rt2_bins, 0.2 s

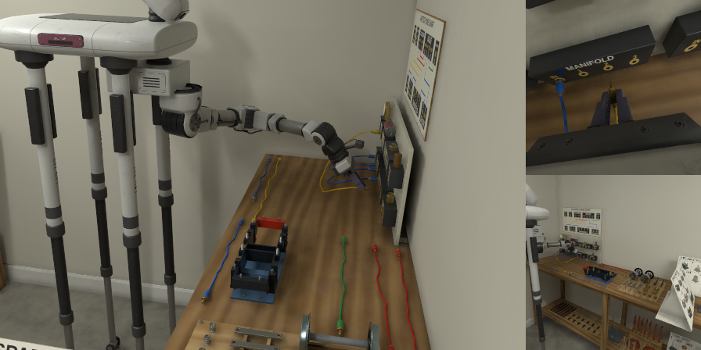R 836 119 69, 64 -1 -76, -1 -100 0, 12. Base. Camera 740 -1475 717, -14 92 -37, 98 17 4

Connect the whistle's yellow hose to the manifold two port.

0 129 128 127 128 128 128 254 128 128 128
